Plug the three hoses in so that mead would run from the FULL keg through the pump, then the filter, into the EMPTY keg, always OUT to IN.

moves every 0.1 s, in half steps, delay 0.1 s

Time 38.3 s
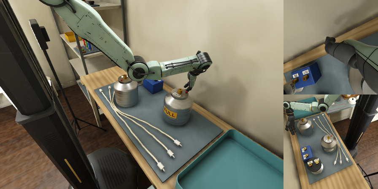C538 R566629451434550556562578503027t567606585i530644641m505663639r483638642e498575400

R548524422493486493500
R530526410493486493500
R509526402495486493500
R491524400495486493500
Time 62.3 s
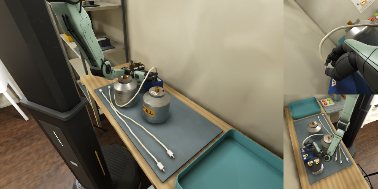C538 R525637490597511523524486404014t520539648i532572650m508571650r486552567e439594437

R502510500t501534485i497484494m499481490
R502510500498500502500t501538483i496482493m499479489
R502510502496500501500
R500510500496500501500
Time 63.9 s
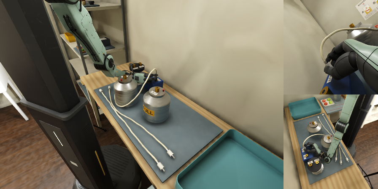C538 R525641491597512521523471407013t526543647i534576651m510573650r486552568e442590447

R504504499513500507500
R505498497515500505500
R505492497512498502500
hold
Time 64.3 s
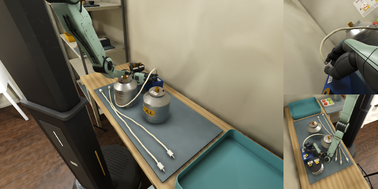C538 R525641490597512521524479405013t523541648i533574650m510573650r486552568e440593441

R502500500t503537482i495480492
R502500500502500500500
R502500500
hold
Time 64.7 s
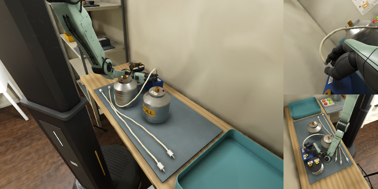C538 R525640490597512522524481405013t522541648i532574650m509572650r486552568e440593440

hold
Rt501520493i498490497m498489496
Rt500501500i500499500m500499500
Rt500499500i500501500m500501500
hold
Rt500500499i500501499m500501499
Ri500501500
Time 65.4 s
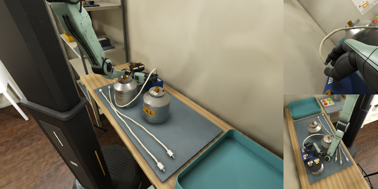C538 R525640490597512522524481405018t522538648i532576650m509574650r486552568e440593440

Rt500496500i500505500m501505500
Rt498491501i499509500m500510500r500498505
Rt497488501i498509500m499510500r500499506
Rt498493501i499504500m499506500r500499506
Rt499498500m499501500r500499506
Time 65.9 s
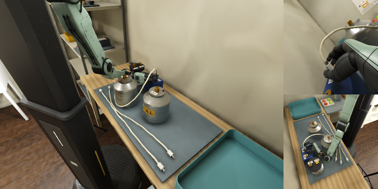C538 R525640490597512522524481405034t521530648i531584650m509583650r486551572e440593440

Rr501498505
Ri500499500r501498505
hold
R490496500502500498500
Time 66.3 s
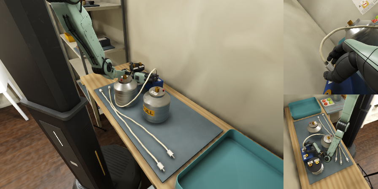C538 R525640490597512522524481405037t520528648i531584650m508584650r487549579e440593440

R469490502506500499500
R456480508515498499500
R455470513525498497500
R462464519533498496500
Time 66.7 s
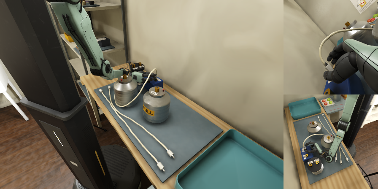C538 R518637491597509524525489404036t520528648i531584650m508584650r487548580e436595436

R469462524535498497500
R473462523535498497500
R477462522537498497500
R478462520537500497500
